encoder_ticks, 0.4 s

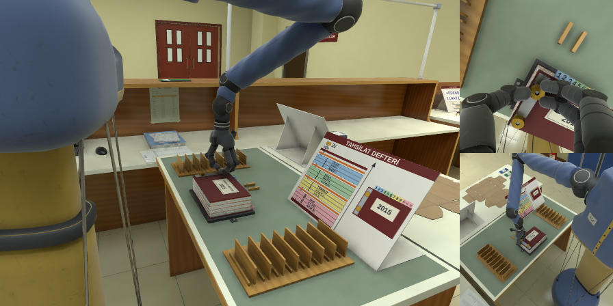R joints 65 81 -107 126 -57 -26 -93, 393 -485 885, -1 0 -100, -76 -65 0, 13, tips 0 -20 158, 15 15 160, -15 16 159. Torso joints 922. Base. Camera -664 -378 1333, 94 -12 -33, -12 -99 3
2792,2967,829,3477,1405,1752,989,13,0,-20,158,15,15,160,-15,16,159,922,0,0,2048

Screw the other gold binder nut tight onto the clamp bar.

2781,2967,844,3476,1398,1754,1519,0,0,-12,155,15,9,157,-15,9,157,921,0,0,2048
